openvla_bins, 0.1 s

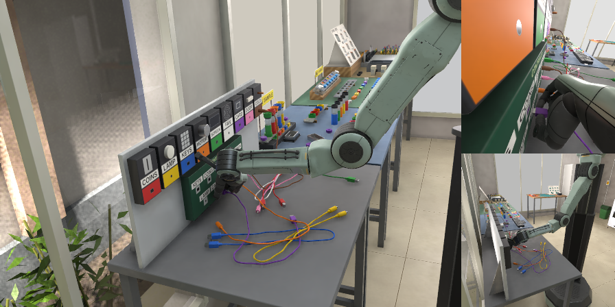R -36 134 1460, -35 71 60, 53 -38 76, 3, tips 15 40 128, 25 71 132, 8 54 76, -14 51 67. Base. Camera 1550, -8 -93 -36

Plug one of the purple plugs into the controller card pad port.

131 128 126 128 128 129 9 128 127 128 128 129 128 128 128 128 128 128 128 128 128 128
